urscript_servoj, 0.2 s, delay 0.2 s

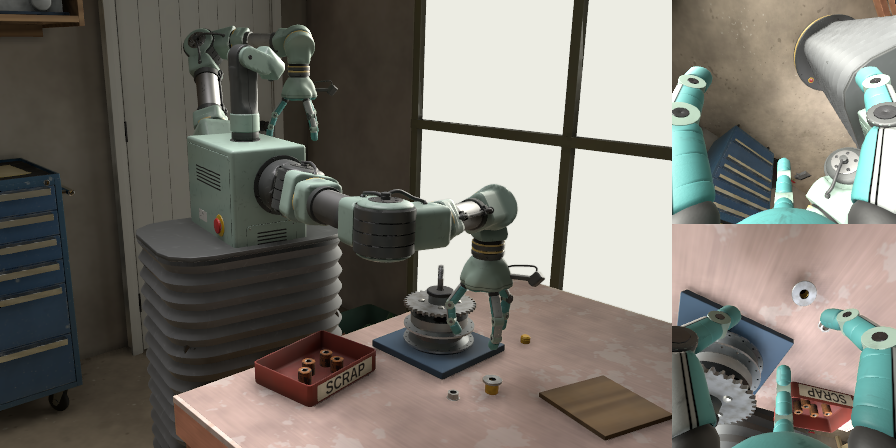R joints 77 102 -80 120 -122 104 -23, 270 -522 109, 0 0 -100, -99 -15 0, 86, tips 0 -55 147, 42 24 147, -42 24 147. L joints -8 136 45 120 -71 108 -73, 291 248 398, 0 0 -100, 0 -100 0, 142, tips 0 82 147, 71 -41 147, -71 -41 147. Torso joints 312. Base. Camera -576 -1396 636, 50 83 -26, 86 -51 0
servoj([1.3462, 1.7823, -1.3937, 2.0974, -2.1243, 1.8213, -0.4032]) # right
rq_move(101) # right
set_thumb([0.000, -0.055, 0.147]) # right
set_index([0.042, 0.024, 0.147]) # right
set_middle([-0.042, 0.024, 0.147]) # right
servoj([-0.1452, 2.3693, 0.7772, 2.0918, -1.2344, 1.8778, -1.2698]) # left
rq_move(0) # left
set_thumb([0.000, 0.082, 0.147]) # left
set_index([0.071, -0.041, 0.147]) # left
set_middle([-0.071, -0.041, 0.147]) # left
set_torso([0.312])
set_base([0.000, 0.000, 0.0000])

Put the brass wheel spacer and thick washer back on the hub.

servoj([1.2954, 1.7957, -1.5401, 1.9805, -2.0824, 1.5771, -0.4237]) # right
rq_move(159) # right
set_thumb([0.000, -0.040, 0.142]) # right
set_index([0.028, 0.016, 0.134]) # right
set_middle([-0.027, 0.016, 0.134]) # right
